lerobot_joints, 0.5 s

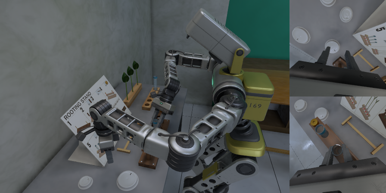R joints 94 7 -96 111 -116 60 54, 356 149 122, 29 50 -82, 86 -50 0, 28. L joints 96 64 -88 82 -88 98 -132, 474 410 155, 0 0 -100, 49 -87 0, 48. Torso joints 353. Base. Camera 171 854 722, 27 -81 -52, -96 -29 -4
{"right_j1.pos": 93.9, "right_j2.pos": 6.6, "right_j3.pos": -95.9, "right_j4.pos": 111.2, "right_j5.pos": -116.1, "right_j6.pos": 60.0, "right_j7.pos": 53.6, "right_grip.pos": 25, "left_j1.pos": 96.1, "left_j2.pos": 64.2, "left_j3.pos": -87.8, "left_j4.pos": 82.4, "left_j5.pos": -88.2, "left_j6.pos": 97.8, "left_j7.pos": -132.4, "left_grip.pos": 44, "t1.pos": 353.1, "forward.pos": 0.0, "left.pos": 0.0, "turn_left.pos": 0.0}

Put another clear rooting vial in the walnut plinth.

{"right_j1.pos": 93.9, "right_j2.pos": 6.8, "right_j3.pos": -95.9, "right_j4.pos": 111.4, "right_j5.pos": -116.1, "right_j6.pos": 60.0, "right_j7.pos": 53.6, "right_grip.pos": 47, "left_j1.pos": 96.1, "left_j2.pos": 64.2, "left_j3.pos": -87.8, "left_j4.pos": 82.4, "left_j5.pos": -88.2, "left_j6.pos": 97.8, "left_j7.pos": -132.4, "left_grip.pos": 44, "t1.pos": 353.0, "forward.pos": 0.2, "left.pos": 0.0, "turn_left.pos": 0.0}
